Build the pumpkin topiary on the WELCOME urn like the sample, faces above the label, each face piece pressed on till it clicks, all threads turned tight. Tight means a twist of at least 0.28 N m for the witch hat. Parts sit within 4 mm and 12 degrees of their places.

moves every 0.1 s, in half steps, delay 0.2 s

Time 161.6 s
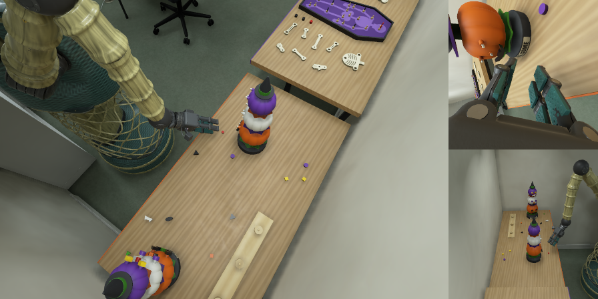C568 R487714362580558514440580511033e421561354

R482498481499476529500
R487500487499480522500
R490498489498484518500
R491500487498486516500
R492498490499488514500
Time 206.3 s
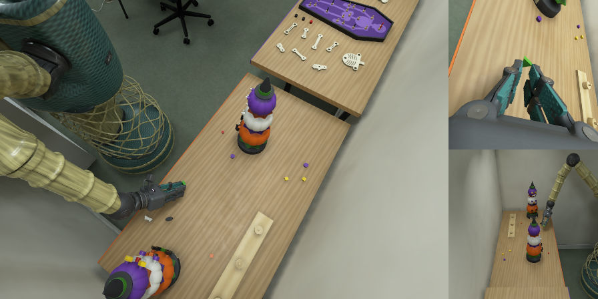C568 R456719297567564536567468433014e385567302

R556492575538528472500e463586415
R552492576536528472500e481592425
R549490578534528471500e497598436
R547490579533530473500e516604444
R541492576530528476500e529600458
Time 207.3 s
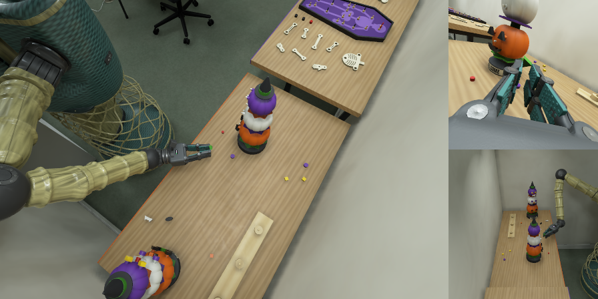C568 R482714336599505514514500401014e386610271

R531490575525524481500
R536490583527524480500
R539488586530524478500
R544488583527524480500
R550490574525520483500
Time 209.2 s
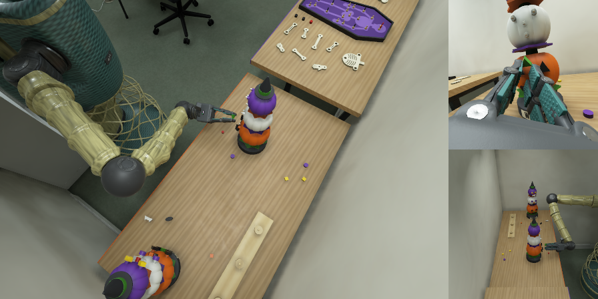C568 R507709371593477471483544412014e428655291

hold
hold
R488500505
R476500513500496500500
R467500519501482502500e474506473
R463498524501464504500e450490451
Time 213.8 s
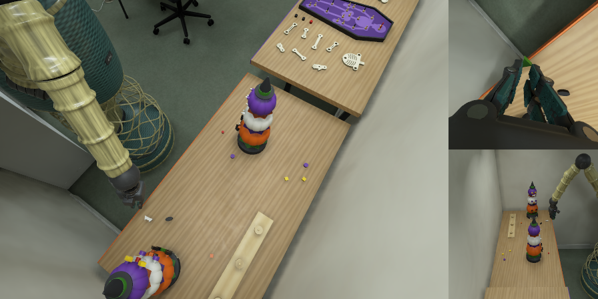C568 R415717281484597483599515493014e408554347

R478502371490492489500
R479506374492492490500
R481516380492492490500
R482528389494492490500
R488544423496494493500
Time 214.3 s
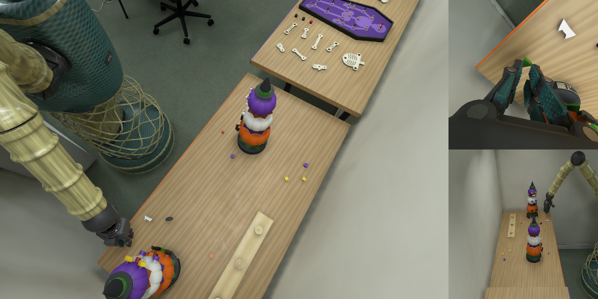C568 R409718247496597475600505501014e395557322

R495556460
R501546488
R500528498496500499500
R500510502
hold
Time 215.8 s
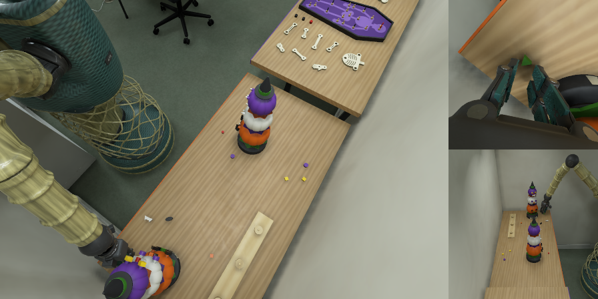C568 R407729233501596471600500505028e390568304

R504464509467498498500
R505480495466500498500
R499494494476502498500
R495498497488500499500
Re520508513
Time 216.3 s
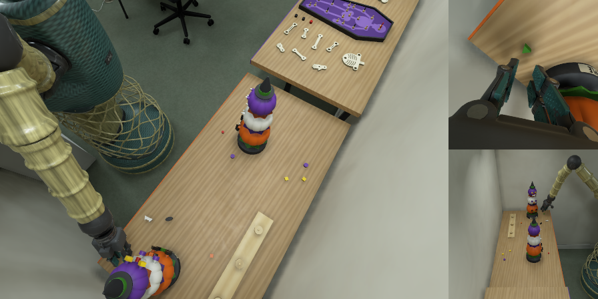C568 R408720235503586450600500507028e403564321

R498498501498500500500
hold
hold
R500510500
R500524502500502500500
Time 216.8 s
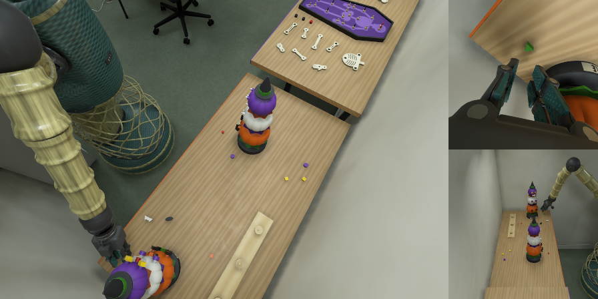C568 R407720235504584446600500507028e409566324

R500540502
R500544500500502500500
R500532500
R500516502
R500504502
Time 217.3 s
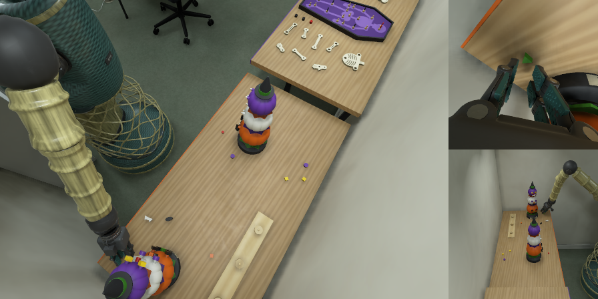C568 R407728235503584447600500505028e414572321

hold
R502498500500500500481
hold
hold
hold
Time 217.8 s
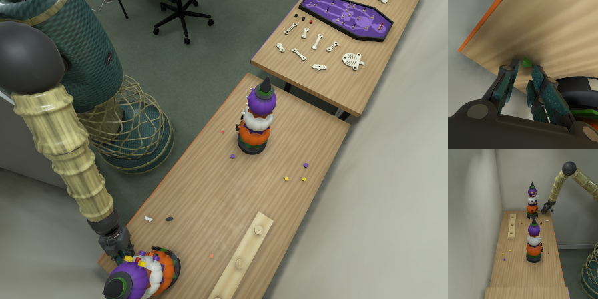C568 R407730235503584446600500505016e415574320

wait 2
R500486502
R501470504
R510450517501504494500
R524436537503510488500
R545442562504516482500
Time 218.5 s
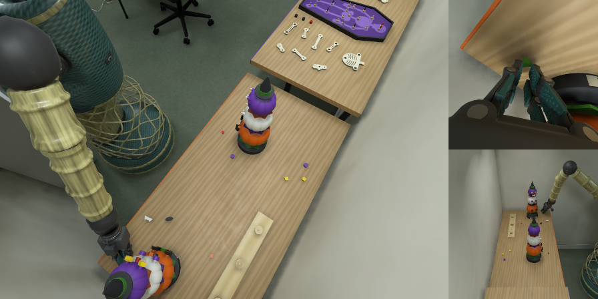C568 R407727235503584446600500505015e413571322

R564458585506520477500
R572476595507522471500
R572486593510524467500
R571492591512526466500
R573498592514526466500
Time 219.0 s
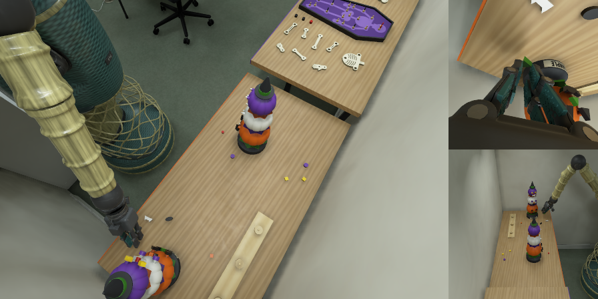C568 R420714253511585449598481490015e408558337

R573500592516526467500
R573502590519528465500
R574504588519528465500
R574506588519528465500
R574508586521528466500
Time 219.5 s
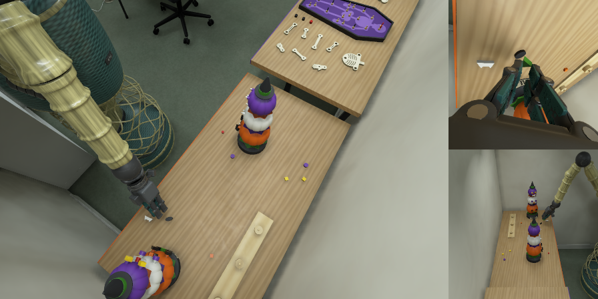C568 R440713277525585455582456462015e403552342

R575508582522528466500
R577510582525528465500
R577510580524528467500
R575510580524528467500
R575510582527528465500e499546418
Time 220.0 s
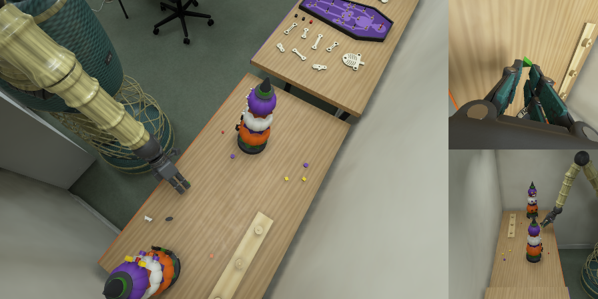C568 R460716300540583461552445435015e400554334

R572510579529528466500
R568510578531528466500
R562510577533528465500
R556506575533530465500e509584410
R548504573535530465500e513586421
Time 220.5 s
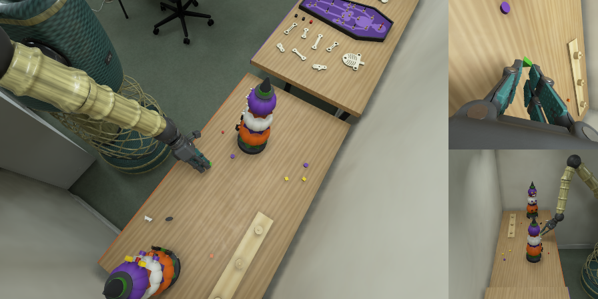C568 R479719322555577468515453413015e401565316

R541502576535528465500e515590428
R533500576538526464500e516594432
R525498574539526466500
R519494575541526467500
R515492576541524467500
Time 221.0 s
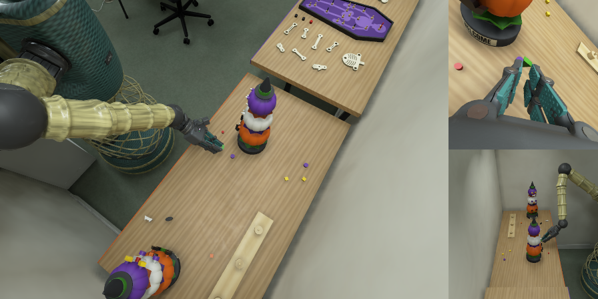C568 R492719342570567474479484404015e406587297

R510490578540522469500
R510488578540520471500e537572492
R519484575540518472500e538560503
R530484563535514475500
R544488531525508483500
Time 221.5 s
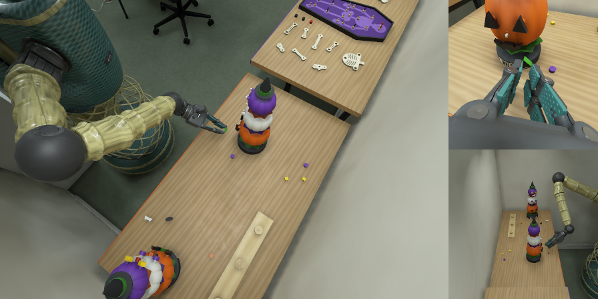C568 R496717363582554479460527413015e414608290

R550494498513504491500
R539498483
R526500486
hold
R502500499
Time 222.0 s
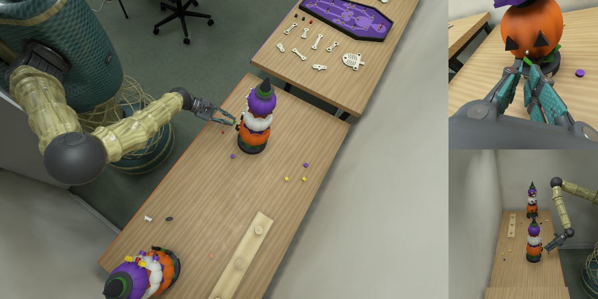C568 R506714370587546482458549423015e418616291

hold
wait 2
R504498501502500500500
R506498499
R507498498
R507498496
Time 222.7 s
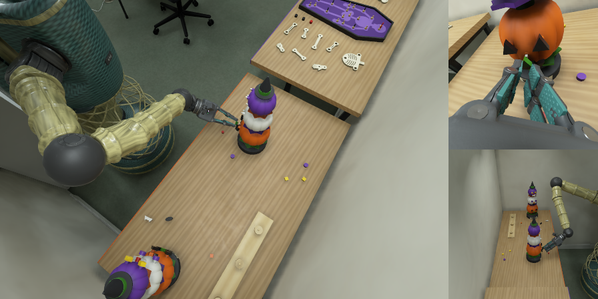C568 R508714369587546482459549423015e418616290

R509500496
R509500496
R509500496
R507500496
R507500498
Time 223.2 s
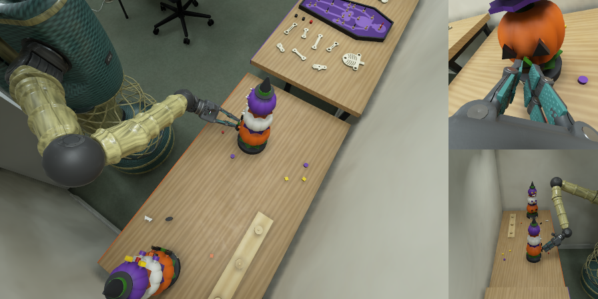C568 R510714368587546483458549423015e418617290

hold
R500500500
hold
hold
hold
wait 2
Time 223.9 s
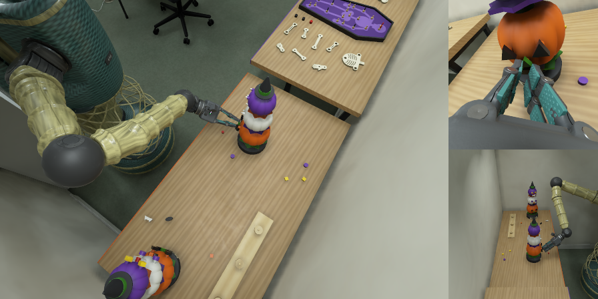C568 R510714368587546483459549423015e418617290

R500500500500500500510
R500500500500500500505
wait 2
R497498505
R486498509
R466498514
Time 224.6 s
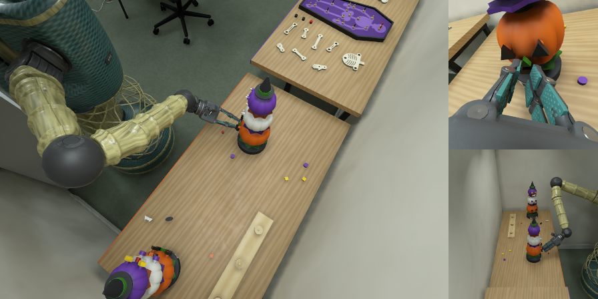C568 R510714367587546483458549423020e418617290

R444500517500498502500
R441500498501494506500
R454498454502490511500
R469496414501486513500e388482426
R484498393500482516500
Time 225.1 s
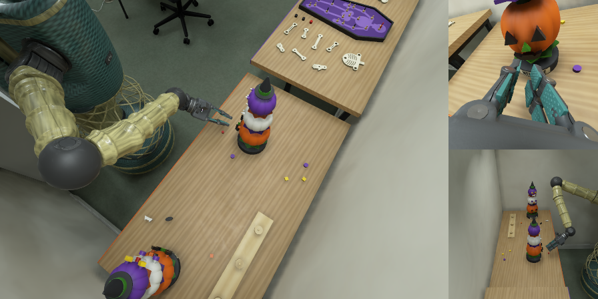C568 R500714370586548484459548423020e415616287

R494496389497480520500
R498494388495478521500
R498494390493478521506
R494496398491478520500
R492496405491478520500
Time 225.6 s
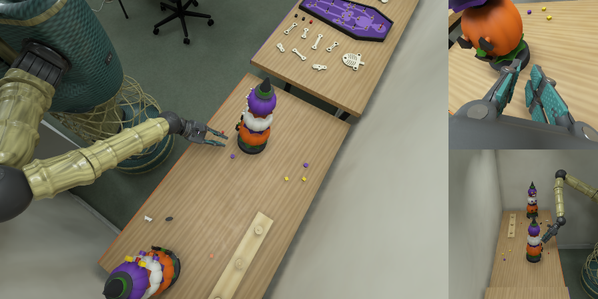C568 R495714343579561498466541415020e383611270

R486494412491478520500
R481494417489478520500
R475494426489480520500
R471494431491482520500
R468496437490482522500
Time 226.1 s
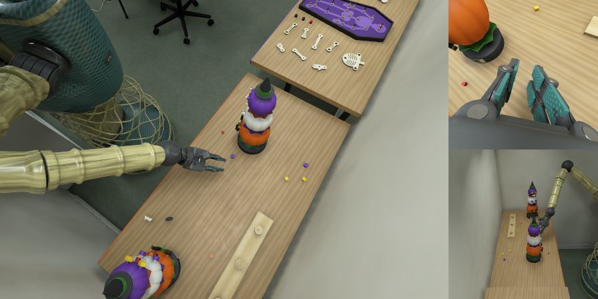C568 R492713317566574509479530407026e372588278

R458498434490480526500e575410631
R450498434491478531500
R434500431490476535500
R425500428487474538500
R414502428482474541500
